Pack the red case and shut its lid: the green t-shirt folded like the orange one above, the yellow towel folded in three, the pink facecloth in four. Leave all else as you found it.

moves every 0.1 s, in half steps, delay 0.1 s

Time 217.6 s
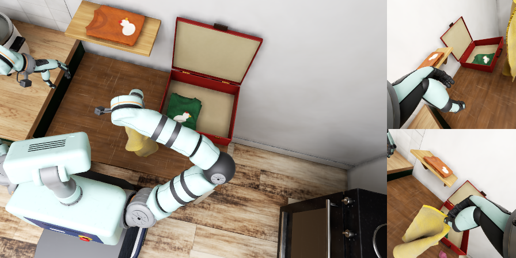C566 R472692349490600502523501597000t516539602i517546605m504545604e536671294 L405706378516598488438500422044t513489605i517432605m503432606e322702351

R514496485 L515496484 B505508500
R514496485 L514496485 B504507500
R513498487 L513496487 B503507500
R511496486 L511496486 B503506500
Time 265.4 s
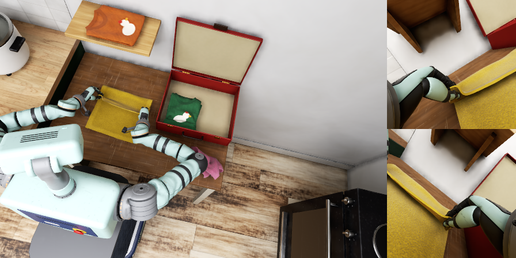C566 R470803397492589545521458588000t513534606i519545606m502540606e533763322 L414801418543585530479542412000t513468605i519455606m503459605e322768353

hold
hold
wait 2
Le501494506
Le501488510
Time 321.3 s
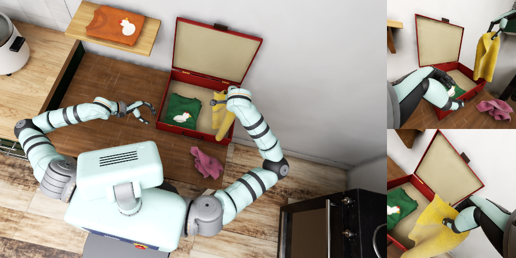C566 R559720375500600500523500597003t517535603i513551605m503549605e598715307 L482751368572558462454500411037t512486605i518436605m503436605e370742343

hold
hold
hold
hold
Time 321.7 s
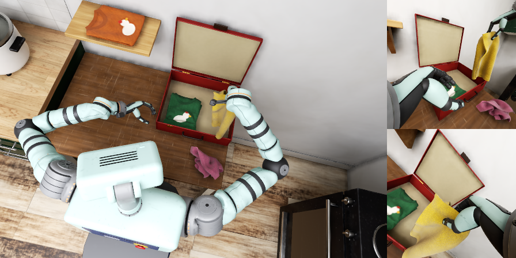C566 R558720376500600500523500597003t517535603i513551605m503549605e598715308 L482751368572558462454500411037t512486605i518436605m503436605e370742343

hold
hold
hold
hold
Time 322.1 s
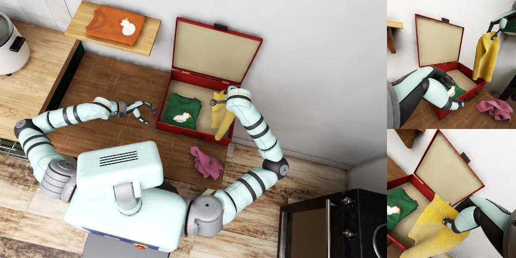C566 R558720376500600500523500597003t517535603i513551605m503549605e598715308 L482751368572558462454500411037t512486605i518436605m503436605e370742343

hold
hold
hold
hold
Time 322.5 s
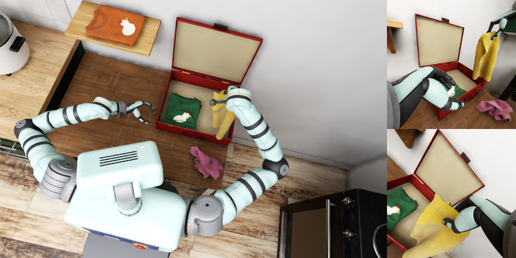C566 R558720376500600500523500597003t517535603i513551605m503549605e598715308 L482751368572558462454500411037t512486605i518436605m503436605e370742343

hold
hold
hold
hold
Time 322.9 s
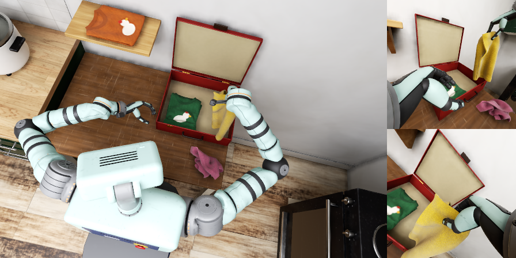C566 R558720376500600500523500597003t517535603i513551605m503549605e598715308 L482751368572558462454500411037t512486605i518436605m503436605e370742343

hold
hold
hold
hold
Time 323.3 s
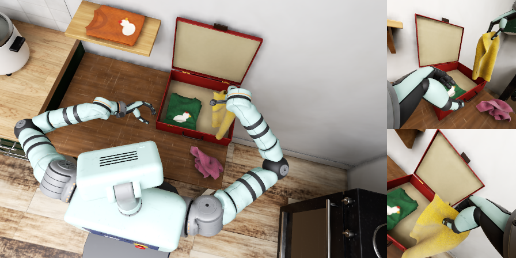C566 R558720376500600500523500597003t517535603i513551605m503549605e598715308 L482751368572558462454500411037t512486605i518436605m503436605e370742343

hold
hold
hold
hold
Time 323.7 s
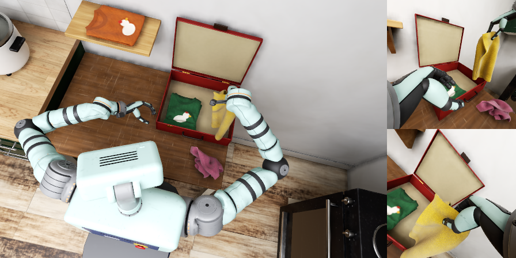C566 R558720376500600500523500597003t517535603i513551605m503549605e598715308 L482751368572558462454500411037t512486605i518436605m503436605e370742343

R495492490502494501500
R492486483503488499500
R491484480501488498500
R492486483500488500500i504480492
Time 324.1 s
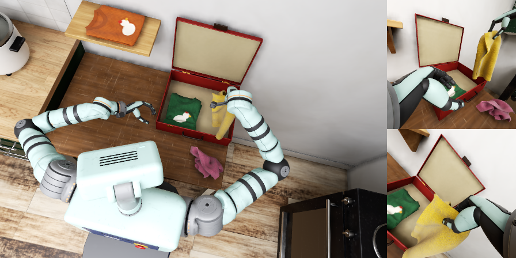C566 R557719373501600500517499599002t518535603i513551605m503549604e599715306 L482751368572558462454500411037t512486605i518436605m503436605e370742343

R492488483500486500500
R492490483500486500500
R490492482499486502500t499524487
R491494480500488500500m501492496
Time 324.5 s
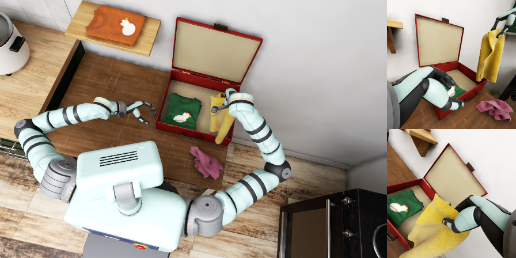C566 R555717370500600500506500600002t518536603i513551605m503549604e600715305 L482751368572558462454500411037t512486605i518436605m503436605e370742343

R491496480500488500500e501512498
R492496483500486500500
R492496483500486500500
R491496480500488500500
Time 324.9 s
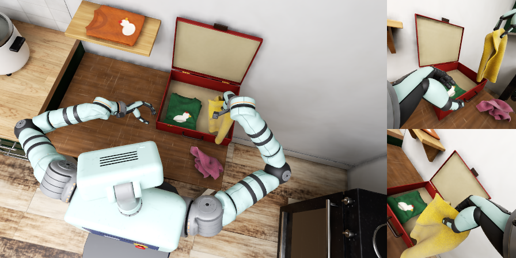C566 R554717366500600501496499600002t519536603i513551605m503548604e600717304 L482751368572558462454500411037t512486605i518436605m503436605e370742343

R491496480500488500500
R493496481500486500500
R492498483499486502500
R492498483499488502500
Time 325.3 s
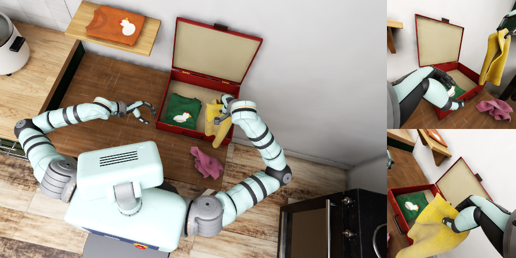C566 R552717363500600501487499599001t519536603i513551605m503548604e601717302 L482751368572558462454500411037t512486605i518436605m503436605e370742343

R493496481500488500500
R491496480500488500500
R491498480500486500500
R493498481500488500500
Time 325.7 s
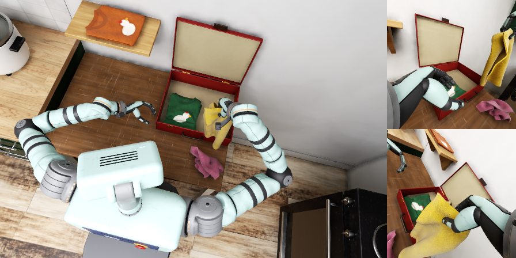C566 R550717359500600501477499597001t519536603i513551605m503548604e602719300 L482751368572558462454500411037t512486605i518436605m503436605e370742343

R496496488500492500500e495508504
hold
R498498499
hold
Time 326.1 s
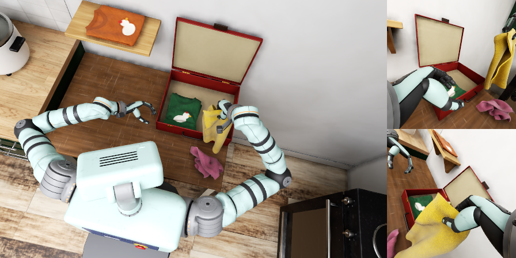C566 R550717358500600501473499596001t519536602i513551605m503548604e601720301 L482751368572558462454500411037t512486605i518436605m503436605e370742343

hold
R499500497e508492491 L499500497
R500512500498500499500e521466471 L499512497e498506506
R500528500e527456458 L500530500e495514511
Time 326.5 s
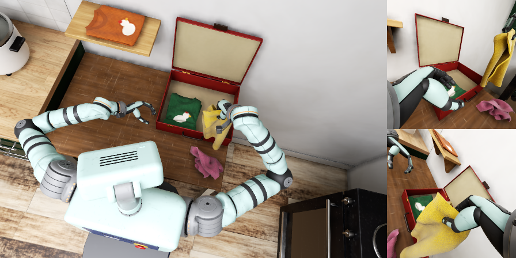C566 R549718358500600500473500596001t519536602i513551605m503548604e602719300 L482752368572558462454500411037t512486605i518436605m503436605e370743343

R500542500e524470458 L500542500498500499500e496524514
R502550501e516490467 L500550500e496534514
R500546500e511504479 L500548500e497536512
R499538497e508512488 L498540499e497534512
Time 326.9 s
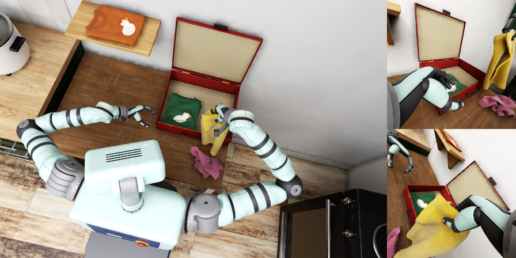C566 R550730358500600500473501596001t519536603i513551605m503548604e607713290 L482764368572558462454499411037t512486605i518436605m503436605e368750346

R499532494e505516492 L498532496e496532514
R499528494e504518493 L499530494e496532517
R499520494e502518497 L500520496502500501500e497526519
R499504494502500501500e500506496 L499504497e499508513
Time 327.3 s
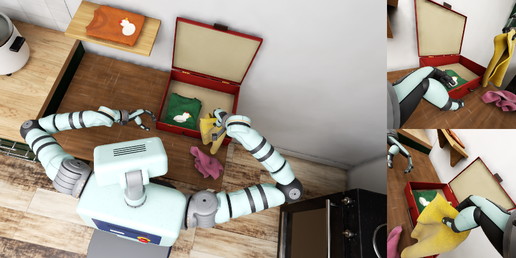C566 R550737358500600500473500596001t519536603i513551605m503548604e608716289 L482771368572558462454499411037t512486605i518436605m503436605e368756348

R499494494
L499494494
hold
hold
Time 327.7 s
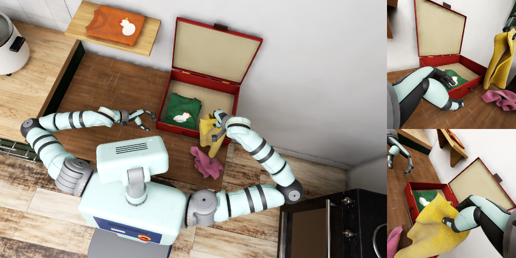C566 R550737357500600501473499596001t519536602i513551605m503548604e609716287 L482771368572558462454500411037t512486605i518436605m503436605e367756349

hold
hold
hold
hold
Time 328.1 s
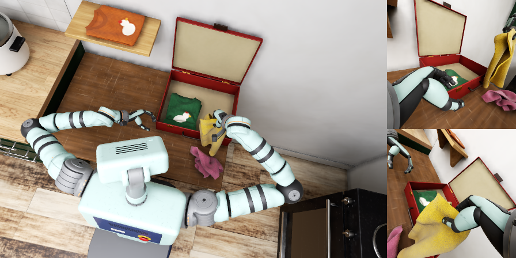C566 R550737358500600500473499596001t519536602i513551605m503548604e609716288 L482771368572558462454500411037t512486605i518436605m503436605e367756349

hold
hold
hold
hold
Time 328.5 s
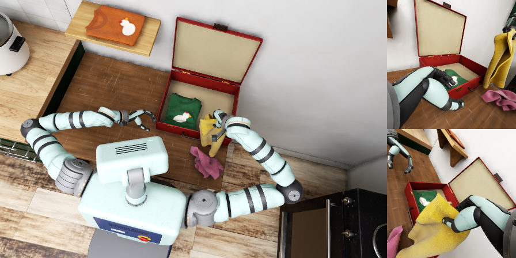C566 R550737358500600501473499596001t519536602i513551605m503548604e609716288 L482771368572558462454500411037t512486605i518436605m503436605e367756349

hold
hold
hold
hold
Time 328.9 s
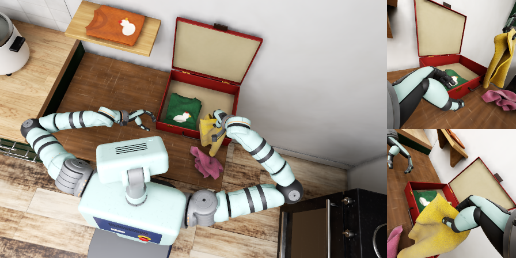C566 R550737358500600501473499596001t519536602i513551605m503548604e609716288 L482771368572558462454500411037t512486605i518436605m503436605e367756349

hold
hold
hold
R502500515497500498500
R506502532492502497500
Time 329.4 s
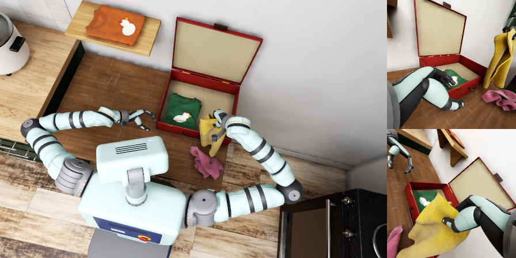C566 R550737358500600500473500596001t519536602i513551605m503548604e609716288 L482771368572558462454500411037t512486605i518436605m503436605e367756349

R507502538492502497500
R506504535492502497500
R507506533492502497500
R507506533494502498500
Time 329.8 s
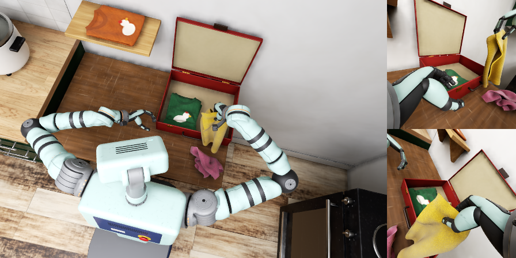C566 R552739366502600493475507597001t519536603i513551605m503547604e607718297 L482771368572558462454500411037t512486605i518436605m503436605e367756349

R507506533494502498500
R507508533492502497500
R508510531492504497500
R508512531494506498500
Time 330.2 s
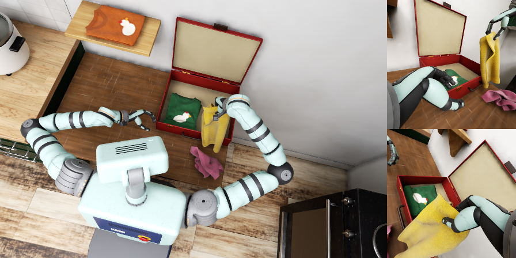C566 R554741375503599486477514596001t519536603i513551605m503547603e603720306 L482771368572558462454500411037t512486605i518436605m503436605e367756349

R508512531495506497500
R510514530492506497500
R510516530492506497500t498524487
R510516530494506498500
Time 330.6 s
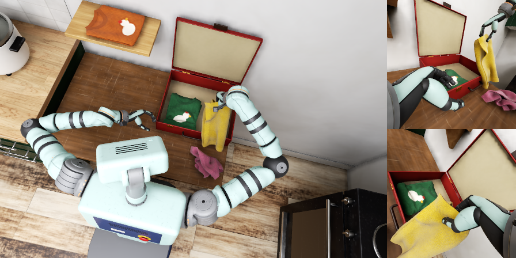C566 R556745382503598480482520596001t519536603i513551605m503547603e600722312 L482771368572558462454500411037t512486605i518436605m503436605e367756349

R511518528494506498500
R511520528494506498500
R511520528494508498500
R510520525494508498500
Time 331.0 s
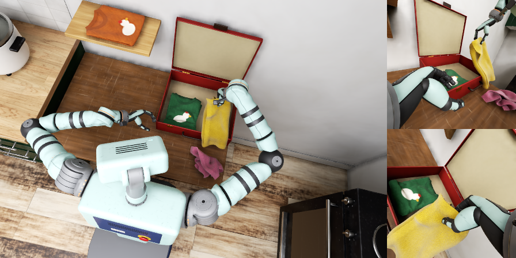C566 R558749388503597475486525596001t519535603i513551605m503547603e598723316 L482771368572558462454500411037t512486605i518436605m503436605e367756349

R508520524494506498500
R509522523497508498500
R510522521497508498500
R510524521496508500500
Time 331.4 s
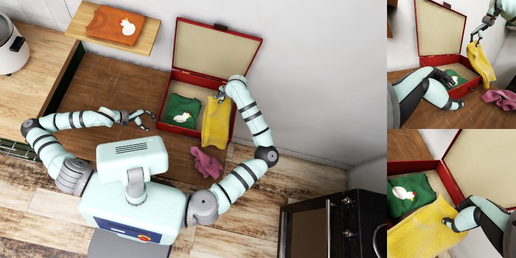C566 R561755394502595470492530595001t519535603i513551605m503547603e594726322 L482771368572558462454500411037t512486605i518436605m503436605e367756349

R509524520497508501500
R509526520498508499500
R509526520498508499500
R507528519498508499500
